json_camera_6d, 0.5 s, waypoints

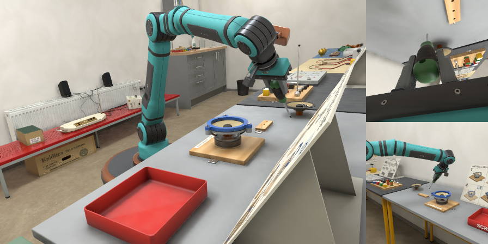R 306 -105 866, 51 55 66, -72 -15 68, 33. Camera 346, -8 -95 -30
{"arm": {"position": [0.306, -0.105, 0.866], "rotation": [-0.471, 0.822, -0.320, -0.718, -0.146, 0.681], "gripper": 0.033}}

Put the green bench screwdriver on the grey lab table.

{"arm": {"position": [0.351, -0.031, 0.859], "rotation": [-0.288, 0.854, -0.433, -0.886, -0.065, 0.459], "gripper": 0.027}}
